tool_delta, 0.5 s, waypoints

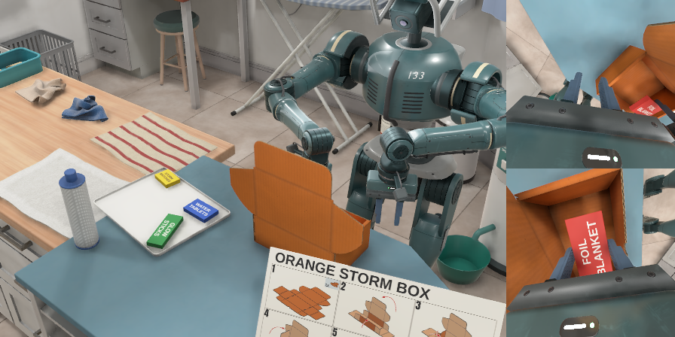R 106 969 1271, -10 99 9, 64 -1 77, 60. L 286 914 1137, -1 100 0, -97 -1 23, 32. Base. Camera 1086, -2 55 83, 100 4 0

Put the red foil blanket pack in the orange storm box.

R494500550500501500498 B500500500
